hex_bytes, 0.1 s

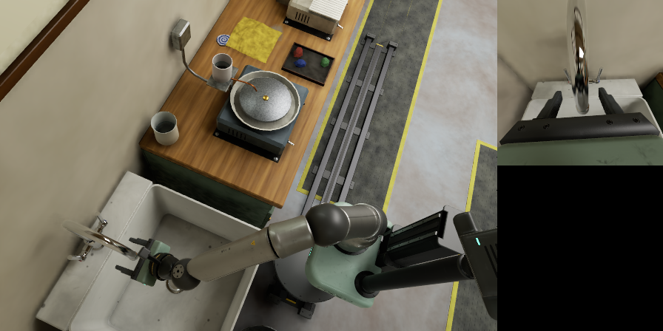R -249 1022 147, -80 53 28, 33 0 94, 70. Base. Camera 2116, 8 92 39, 100 -9 0

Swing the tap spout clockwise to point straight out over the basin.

7FB7FD7E18008008005CC800800800
